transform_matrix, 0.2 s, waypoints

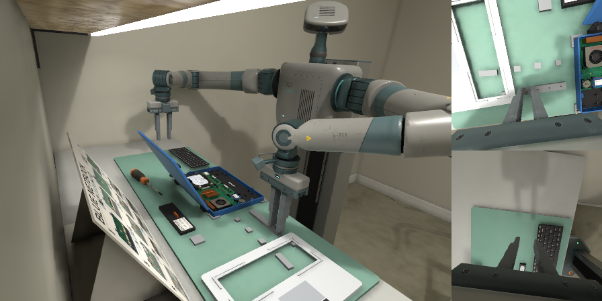R 547 -389 103, 0 0 -100, -100 2 0, 38. L 481 287 35, 0 0 -100, 0 -100 0, 20. Base. Camera 955 699 462, -54 -77 -34, -83 55 6
right matrix: -0.025 -1.000 0.001 0.547 -1.000 0.025 -0.001 -0.389 0.001 -0.001 -1.000 0.103; gripper: 0.038
left matrix: 1.000 0.000 0.002 0.481 0.000 -1.000 -0.002 0.287 0.002 0.002 -1.000 0.035; gripper: 0.020
base: 0.000 0.000 0.000

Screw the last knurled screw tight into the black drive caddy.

left matrix: 1.000 0.000 0.002 0.482 0.000 -1.000 -0.003 0.288 0.002 0.003 -1.000 0.035; gripper: 0.000
